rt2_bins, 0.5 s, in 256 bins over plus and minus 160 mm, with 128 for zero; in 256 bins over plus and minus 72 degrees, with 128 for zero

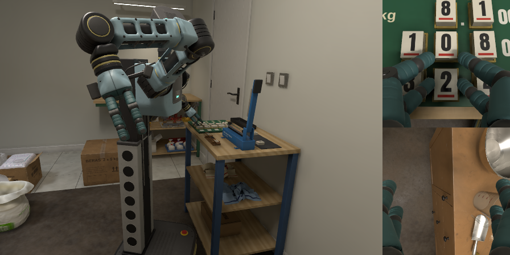R 164 -655 320, 40 -13 -91, 38 -88 30, 112, tips 19 -66 131, 19 66 131, -19 66 131, -19 -66 131. L 150 552 43, 59 27 -77, 41 -91 0, 25, tips 19 21 131, 19 -21 131, -19 -21 131, -19 21 131. Base. Camera 369 -1118 468, -16 95 -27, 99 17 2

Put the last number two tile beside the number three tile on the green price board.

0 128 128 128 128 128 128 0 128 128 128 128 128 128 128 128 128 128 128 128 128 128 128 128 128 128 175 128 132 128 128 124 128 128 123 129 128 134 129 128 128 128
